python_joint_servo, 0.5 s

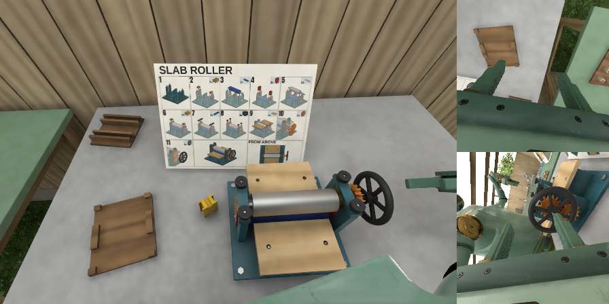R joints -40 58 35 78 -75 135 -102, 235 -473 173, 22 98 0, 49 -12 -86, 65. L joints 110 81 -81 132 150 -128 82, 339 337 291, 3 -1 -100, 29 96 0, 85. Torso joints 322. Base. Head -16 52. Camera 144 -21 551, 59 -17 -79, -28 -96 0
right.servo_j([-0.698, 1.016, 0.608, 1.354, -1.311, 2.364, -1.784])
right.gripper.move(0.065)
left.servo_j([1.916, 1.411, -1.418, 2.303, 2.621, -2.234, 1.427])
left.gripper.move(0.085)
torso.move(0.322)
base.move(0.000, 0.000, 0.000)
head.move(-0.280, 0.909)

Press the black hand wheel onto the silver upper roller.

finish()
